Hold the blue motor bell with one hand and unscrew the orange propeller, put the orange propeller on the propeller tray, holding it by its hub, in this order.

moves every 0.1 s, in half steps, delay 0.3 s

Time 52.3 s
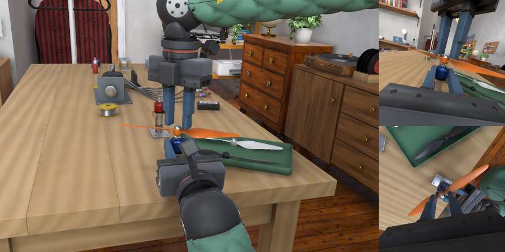C519 R495556411500600500580500440029e617480379 L494565413473483595596500527028e550625253

R500496498500612500500
R501496496500610500500e481492491
R501496496500612500500
R500496498500610500500
R500498498500612500500
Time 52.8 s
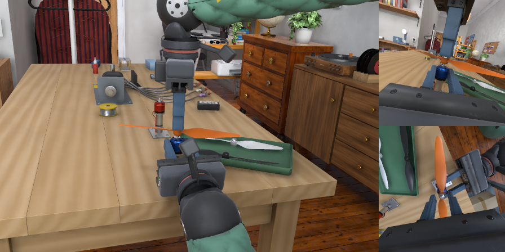C519 R495556411500600500491500400029e616476378 L494565413473483595596500527028e550625253

R500496498500610500500
R500496498500610500500e478490488
R500496498500610500500
R501496496500612498500
R501496496500610498500
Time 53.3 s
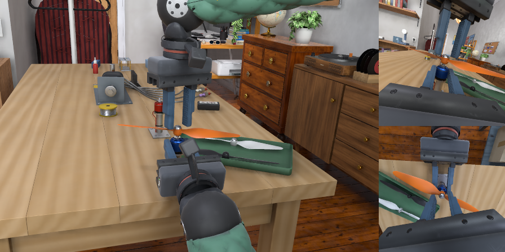C519 R495556411500600500411499455029e614470377 L494565413473483595596500527028e550624253

R498496498500612500500
R500498498500612500500
R502496498500612500500
R500496498500610500500e472490483
R500496498500608500500
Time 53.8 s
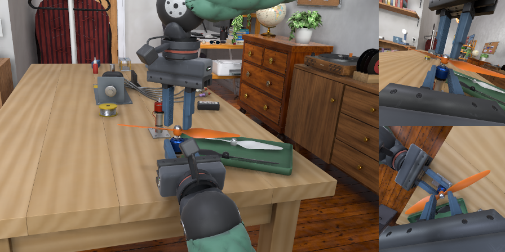C519 R495556411500600500415500552029e611464374 L494565413473483595596500527028e550624253

R499494496500590500500
R503496496500566500500
R502498498500552500500
R500498498500546500500e473506489
R499502496500542498500e447478463
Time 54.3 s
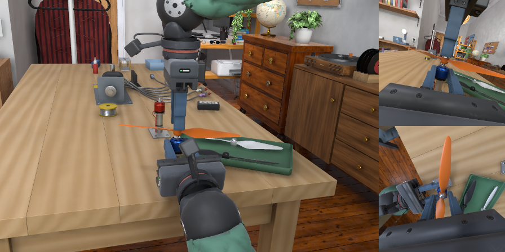C519 R495556411500600500488500599029e608457370 L494565413473483595596500527028e550624253

R501510496500536498500e427460441
R498512498502526500500e427470443 L497496495
R500508498500514500500e454498470
R502500500e477518494
R504498501500500500500 L498496498
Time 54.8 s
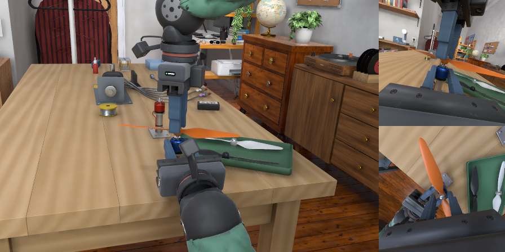C519 R495558411500600500527500596029e600448362 L494565413473483595596500527028e550625253

hold
R503496496500500500471
hold
R500498498
hold
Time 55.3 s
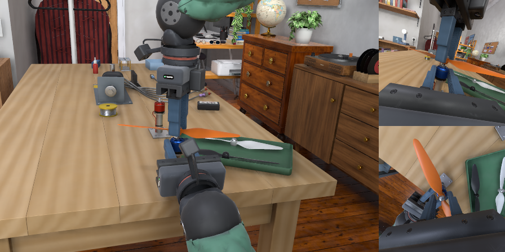C519 R495559411500600500530500595029e595444357 L494565413473483595596500527028e550624253

R500498498502490500500
R499498496500452500500e524554541
R499498496500414500500e549586569
R500498498500396502500e553596572 L498496498
R501498496498390502500e544600562
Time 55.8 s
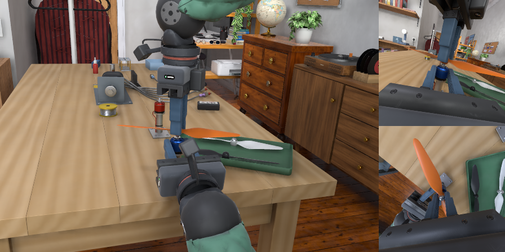C519 R495559411501600500524500597016e595444357 L494565413473483595596500527028e550624253

R499496496498390502500
R499496496498394502500 L497496495
R499496496498390502500
R499496496500392500500
R501496496500392500500
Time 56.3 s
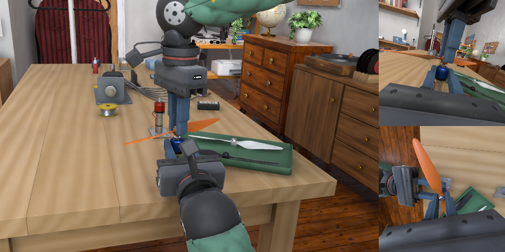C519 R495559411500600501436500577016e608460371 L494565413473483595596500527028e550624253

R501496496500390500500
R501496496500392500500
R501496496500394500500 L498496498
R501496496500392500500
R503496496500390500500e489538506
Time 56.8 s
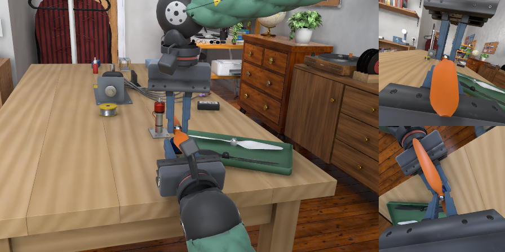C519 R495559411500600501401500489016e612468375 L494565413473483595596500527028e550624253

R503496496500392500500
R503496496500392500500 L497496495
R503494496500392500500
R503494496500392498500
R503494496500392498500
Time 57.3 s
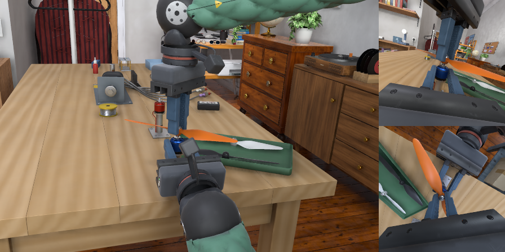C519 R495559411499600500454500411016e615473377 L494565413473483595596500527028e550624253

R503494496500394500500e488526500
R503494496500392500500
R502494498500392498500
R502494498500394498500
R502494498500394500500
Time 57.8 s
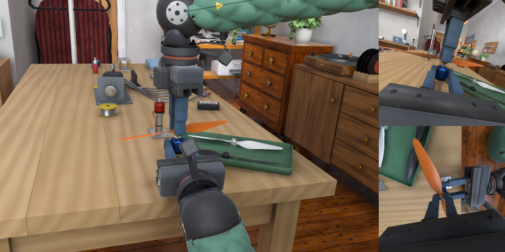C519 R495558411499600500548500412016e616478379 L494565413473483595596500527028e550625253

R502494498500390500500
R502494498500392500500 L498496498
R502494498500394500500e486520498
R502494498500392500500
R500494498500394500500
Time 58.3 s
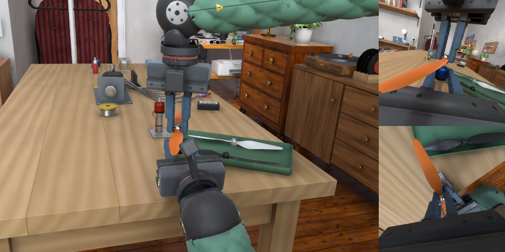C519 R495558411500600500600500492016e617483380 L494565413473483595596500527028e550625253

R500494498500392500500 L497496495
R500494498500394500500
R500494498500404500500
R500494498500438500500
L499496496
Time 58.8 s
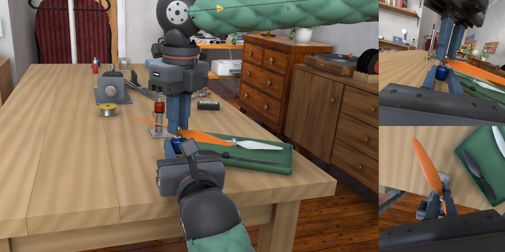C519 R495558411500600500563500578016e617486380 L494565413473483595596500527028e550624253

hold
R500494498500500500500
hold
R500494498500500500513
hold
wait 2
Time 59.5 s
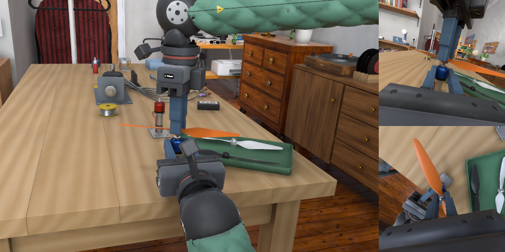C519 R495558411500600500530500595016e618487381 L494565413473483595596500527028e550624253

R499496496500502500500
R501486496500514500500
R500480498500532500500e485494493
R500484498502564500500
R498492498502592500500
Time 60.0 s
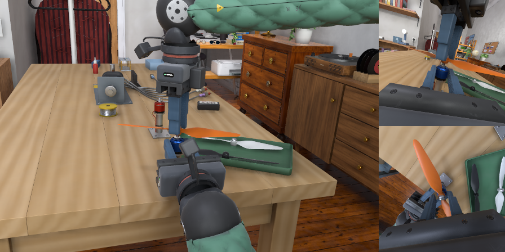C519 R495558411500600500532500595029e617487381 L494565413473483595596500527028e550624253

R501496496500606500500
R500496498500610500500
R500496498500610500500
R501498496500610500500e483500493
R501496496500610500500
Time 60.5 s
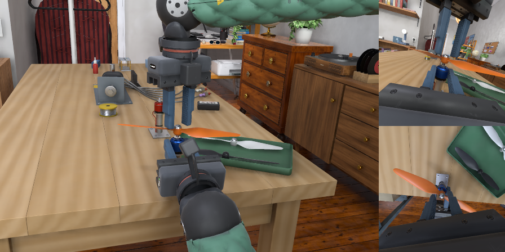C519 R495555411500600500587500550029e617484380 L494565413473483595596500527028e550624253

R500494498500610500500
R500496498500610500500
R500498498500610500500e481498493
R501498496500612500500
R500496498502608500500
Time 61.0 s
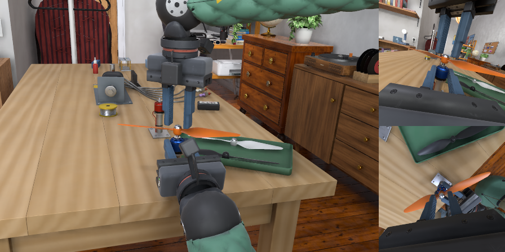C519 R495555411500600500589499454029e617480379 L494565413473483595596500527028e550625253

R500496498502608500500
R501498496500600500500e479500492
R501508496500572500500
R500516498500538500500
R500512498500514500500
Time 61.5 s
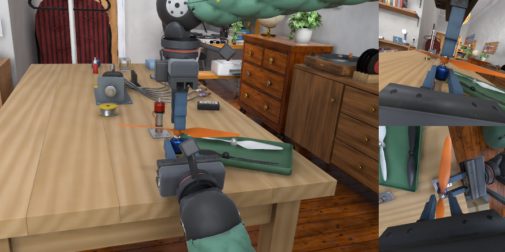C519 R495556411500600500508500400029e616476378 L494565413473483595596500527028e550624253

hold
hold
R501496496500500500471
hold
hold
hold
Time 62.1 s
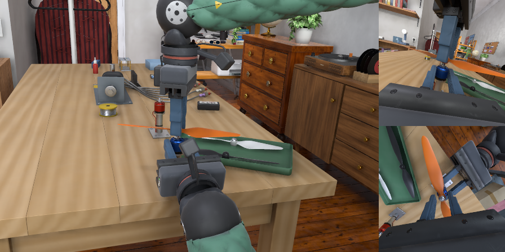C519 R495558411500600500483500402029e615476378 L494565413473483595596500527028e550624253

hold
R500498498502474500500
R500496498502434500500
R500496498500408500500
R500496498500400500500
